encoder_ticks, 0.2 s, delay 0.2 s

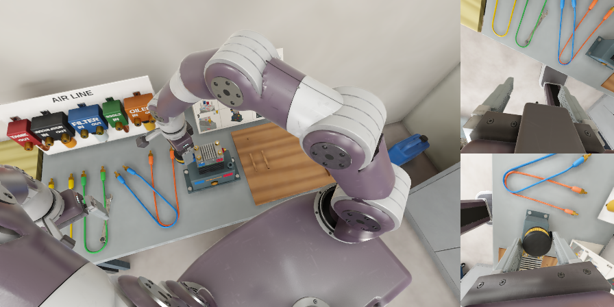R joints -28 39 29 75 0 37 111, 459 25 225, 0 -1 -100, 99 13 0, 61. L joints 24 4 36 106 0 34 -24, 352 317 321, 0 0 -100, 0 -100 0, 94. Torso joints 868. Base. Camera 63 97 906, 41 -25 -88, -52 -85 0
1726,2491,2372,2903,2042,2474,3314,61,2316,2088,2458,3260,2048,2435,1779,94,868,0,0,2048

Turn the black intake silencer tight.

1724,2492,2371,2902,2041,2479,3169,61,2317,2086,2458,3261,2049,2435,1778,94,868,0,0,2048
